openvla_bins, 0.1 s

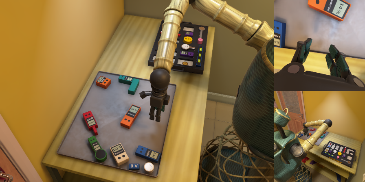R 98 105 1256, 1 67 74, 37 -69 63, 56. Base. Camera 1899, 0 -68 -73

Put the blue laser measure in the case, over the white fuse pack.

121 142 116 129 129 129 128 128 128 128
